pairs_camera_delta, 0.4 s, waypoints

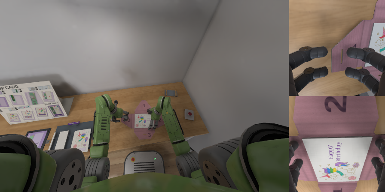R 50 184 754, -26 56 79, 4 82 -57, 126, tips 18 -72 147, 18 72 147, -18 72 146, -18 -72 146. L -166 175 729, 23 56 80, 97 -16 -16, 27, tips 18 22 131, 18 -22 131, -18 -21 130, -18 22 130. Base. Head -2 55. Camera 742, 0 -57 -82

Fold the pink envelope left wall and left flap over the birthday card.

R: position x=+0 y=+2 z=+2 rotation rx=+0.0 ry=+0.0 rz=+0.1 grip=-12 thumb thumb_x=+0 thumb_y=+2 thumb_z=+1 index index_x=+0 index_y=-7 index_z=+2 middle middle_x=+0 middle_y=+0 middle_z=+0 ring ring_x=+0 ring_y=+0 ring_z=+0 | L: position x=+18 y=+3 z=+5 rotation rx=+0.0 ry=+0.0 rz=+0.0 grip=-1 thumb thumb_x=+0 thumb_y=+1 thumb_z=+0 index index_x=+0 index_y=+0 index_z=+0 middle middle_x=+0 middle_y=+0 middle_z=+0 ring ring_x=+0 ring_y=+0 ring_z=+0 | base forward=+0 left=+0 turn_left=+0.0 | head pan=+0.0 tilt=-0.1
